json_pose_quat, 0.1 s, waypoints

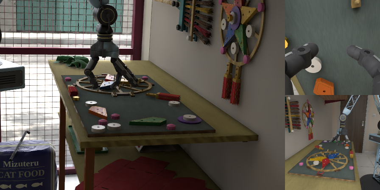R 515 -144 83, 4 1 -100, 75 -66 2, 47, tips 0 -36 176, 30 125 157, 0 34 178, -30 122 159. Base. Camera -670 -1577 517, 68 69 -25, 72 -69 5
{"arm": {"position": [0.515, -0.144, 0.083], "rotation": [0.004, 0.912, 0.410, 0.021], "gripper": 0.047, "thumb": [0.000, -0.036, 0.176], "index": [0.030, 0.125, 0.157], "middle": [0.000, 0.034, 0.178], "ring": [-0.030, 0.122, 0.159]}, "base": [0.000, 0.000, 0.000]}

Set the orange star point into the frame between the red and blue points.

{"arm": {"position": [0.476, -0.189, 0.083], "rotation": [0.005, 0.885, 0.465, 0.014], "ring": [-0.030, 0.124, 0.157]}, "base": [0.001, 0.000, 0.000]}
